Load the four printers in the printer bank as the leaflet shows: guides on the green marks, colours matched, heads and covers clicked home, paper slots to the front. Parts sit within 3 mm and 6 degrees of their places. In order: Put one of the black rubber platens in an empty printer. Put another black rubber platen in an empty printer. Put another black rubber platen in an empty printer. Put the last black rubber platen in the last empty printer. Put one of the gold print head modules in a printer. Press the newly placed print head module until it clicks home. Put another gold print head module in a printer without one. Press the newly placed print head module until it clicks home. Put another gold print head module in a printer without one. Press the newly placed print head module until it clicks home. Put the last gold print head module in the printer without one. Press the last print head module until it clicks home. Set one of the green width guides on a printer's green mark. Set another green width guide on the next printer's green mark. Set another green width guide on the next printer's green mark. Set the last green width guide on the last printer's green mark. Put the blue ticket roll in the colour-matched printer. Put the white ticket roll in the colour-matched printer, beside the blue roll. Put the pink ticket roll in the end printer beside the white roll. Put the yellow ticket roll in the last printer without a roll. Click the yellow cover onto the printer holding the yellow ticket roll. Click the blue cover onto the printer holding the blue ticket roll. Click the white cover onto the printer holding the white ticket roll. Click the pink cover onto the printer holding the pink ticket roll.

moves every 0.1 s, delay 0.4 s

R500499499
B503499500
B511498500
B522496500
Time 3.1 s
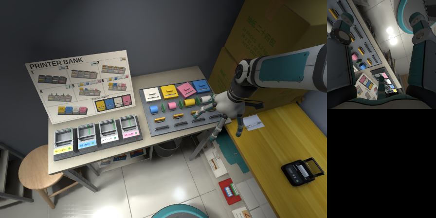C557 R571642329500600500413500451158t500410647i585472647m553573647r447573647l415472647e567511253

B532494500
B540493500
R500501502 B544492500
B545492500
B543492500
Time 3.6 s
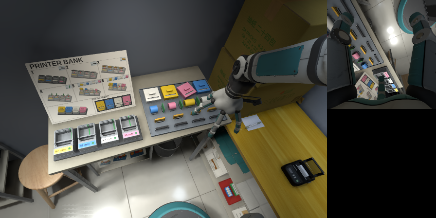C557 R569641334500600500413500451158t500410647i585472647m553573647r447573647l415472647e565511257

B539493500
B531494500
B522496500
B511498500
hold
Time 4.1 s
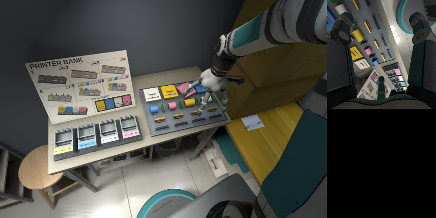C557 R561642357500600500413500451158t500410647i585472647m553573647r447573647l415472647e558512279

hold
hold
hold
hold
hold
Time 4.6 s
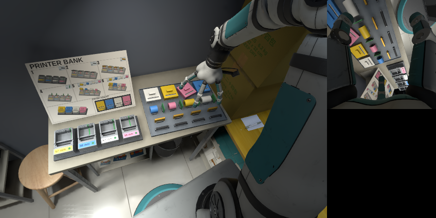C557 R559642365500600500413500451158t500410647i585472647m553573647r447573647l415472647e554511288

hold
hold
Ri503499499l497499499
Ri511497495l489497495
Ri514496493l486496493
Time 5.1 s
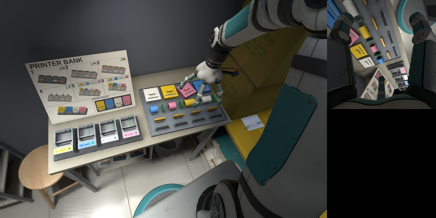C557 R559642365500600500413500451158t500410647i585472647m553573647r447573647l415472647e554512289

Ri522493485l478493485
hold
Ri512496490l488496490
Ri506498495l494498495
hold
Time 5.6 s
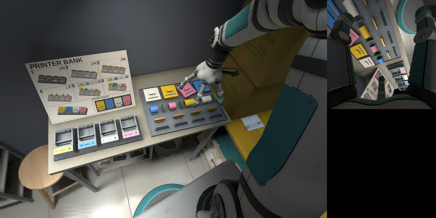C557 R559642365500600500413500451158t500410647i597469641m553573647r447573647l403469641e554512289

Rt500501500
R500496499t500504500m498497500r502497500
R501493499t500507500m496494500r504494500
R505493499500503500500t500510500m494492500r506492500
R511495499500508500500t500510500m494492500r506492500
R514497500500512500500t500508500m494491500r506491500
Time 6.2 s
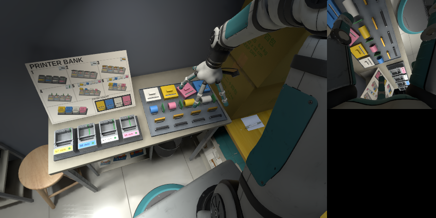C557 R559642365500600500413500451158t500410647i613463629m553573647r447573647l387463629e554512289

R515499500500513500500t500506500m494491500r506491500
R515501499500513500500t500505500m494491500r506491500
R514502499500513500500t500506500m494491500r506491500
R513502500500513500500t500507500m493491500r507491500
R513502500500513500500t500507500m493491500r507491500
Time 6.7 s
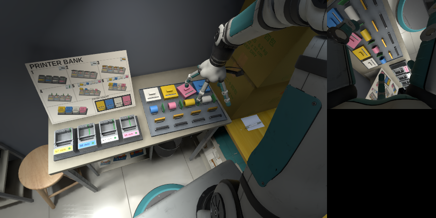C557 R562639365500600500408500460136t500424647i613464629m545561647r455561647l387464629e556511288

R512502499500513500500t500508500m493491500r507491500
R511502499500513500500t500508500m493491500r507491500
R512502499500513500500t500508500m493491500r507491500
R512503499501513499500t500508500m493491500r507491500
R511504499500513499500t500509500m493491500r507491500
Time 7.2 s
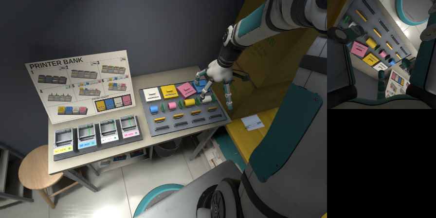C557 R569641365500600499402500481110t500433647i613464629m536549647r464549647l387464629e558512289

R510504499500513500500t500510500m493490500r507490500
R510505500500512500500t500510500m493490500r507490500
R509505500500513500500t500511499m493490499r507490499
R509505499500513500500t500511499m493490499r507490499
R509505499501513500500t500511500m493491500r507491500
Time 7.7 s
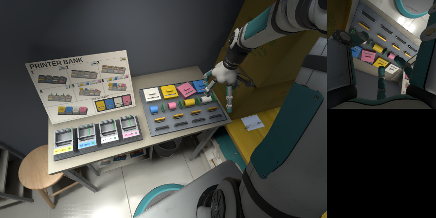C557 R575642366500600500400500506079t500445647i613464629m526536647r474536647l387464629e561513291

R509505499500513500500t500511500m494492500r506492500
R508505499500513500500t500511500m497496500r503496500
R508506500500513500500t500511500m498497500r502497500
R508507499500513500500t500511500m499498500r501498500
R508507499500513500500t500505497i499500501m496494497r504494497l501500501
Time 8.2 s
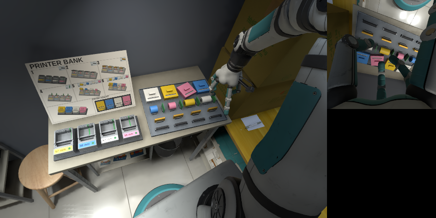C557 R581646366500600500405500532041t500464646i613464629m515520647r485520647l387464629e563515293

R507507499500513500500t500499500i500499500m500499500r501499500l500499500
R507508499500513499500t500502501i500499500l500500499
R507508499500513499500t500506498i499500501m497496498r503496498l501500501
R506508499501513500500t500500501i500501500m500501500r499501500l500501500
R506509499501513500500t500500501l498500498
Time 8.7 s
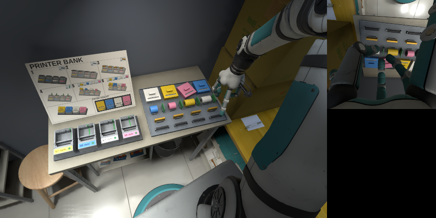C557 R585650367499600499416500555020t500480646i613463629m510514646r490514646l387463629e566517296

R506510499500513500500i501500499m502503501
R506509500500513500500i503499497l496499496
R505509500500513500500
R505511499500512500500
R505512499500512500500
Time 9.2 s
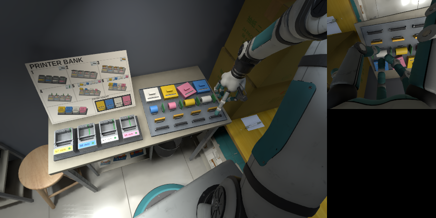C557 R588654367500600500431500572017t500481646i612464630m509512646r491512646l389464631e568520298

R505512499500513500500
R505513499500513500500
R505514499501513500500
R505519499501511500500
R505526499500507500500
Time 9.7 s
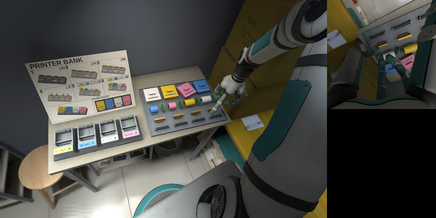C557 R592661367499600499452500588020t500481647i612464630m510515646r490514646l389464631e570523302

R504530499500503500500
R503530499
R502526499
R501522499
R501515499
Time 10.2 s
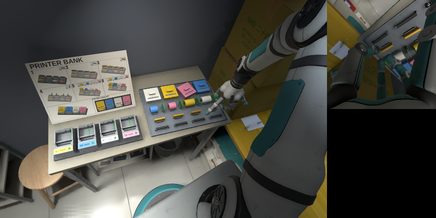C557 R594671368499600499471500596020t500481647i612464630m510515646r490514646l389464631e574529308

R500510498
R500505498
hold
hold
hold
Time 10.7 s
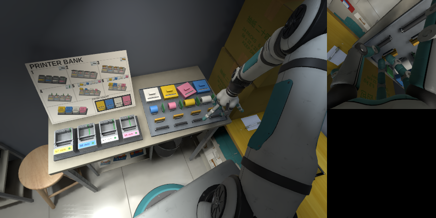C557 R596685368499600499472500596020t500481647i612464630m510515646r490514646l389464631e577538314

hold
hold
R499498498
hold
R500499498
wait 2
R500506500500501499500
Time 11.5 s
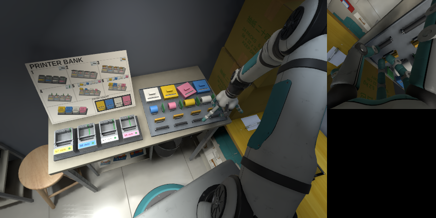C557 R595686368499600500472500596020t500481647i612464630m510515646r490514646l389464631e577539314

R499514501
R499521501501500500500
R500522501
R500517499
R500510499t500503499i501500499m499499500r501499500l498499498
R500504499t500506499m497496500r503496500
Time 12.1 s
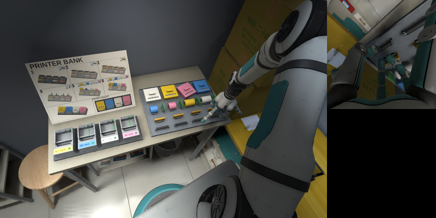C557 R595691368500600500472500596020t500481647i612464630m510515646r490514646l389464631e577541316

R499502498t500505500
Rt500504500m497496500r503496500
R500499499500500499500t500499500i502499498m497496500r503496500
Rt500502499m500499499r501499499
Rt500506497i500499500m498497497r502497497l501500501
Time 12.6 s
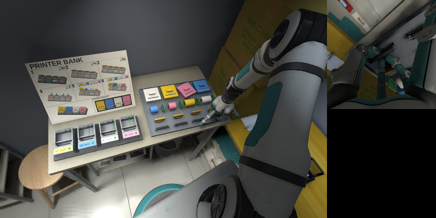C557 R596698368500600500472500596015t500485646i611464631m509513647r491513647l388464630e578547319

Ri497501503l504501503
Ri495502504r502497498l505502505
R499498499i495502504l505501504
R499492499i496501503l506502505
R498484499i494502504
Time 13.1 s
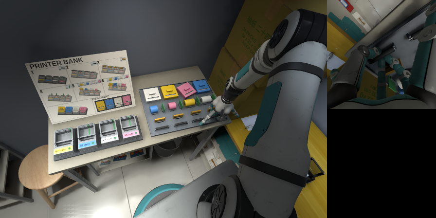C557 R596698368500600500472500596010t500487647i611464631m507511646r493511646l388464630e578547319

R491477497
R481473494499500500500i495502504r501496498
R466475491498500500500i496501503m499496499
R455480489498500500500
R449487488498500499500
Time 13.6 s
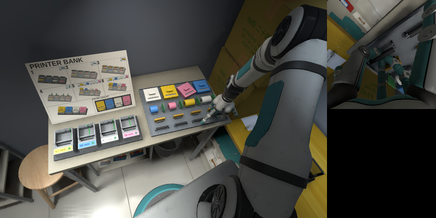C557 R595694368500600500472500596010t500487646i603467637m507511646r493511646l396466637e577545318

R447492487498500499500
R447495487497500500500
R447497487
R447498487498500500500
R447499487497500500500
